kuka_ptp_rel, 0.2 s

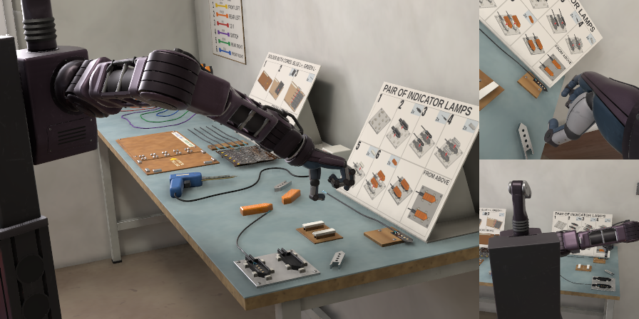R joints 47 107 -76 114 31 -32 73, 373 -515 129, 14 -16 -98, 91 -37 19, 28, tips 13 11 90, 13 67 91, 5 37 62, -8 34 55, -18 33 50. Torso joints 661. Base. Camera -716 -1482 615, 63 73 -26, 74 -67 -7

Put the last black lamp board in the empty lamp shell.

PTP_REL {A1 -1.85, A2 -10.16, A3 6.42, A4 -11.39, A5 7.77, A6 -1.12, A7 -9.72}
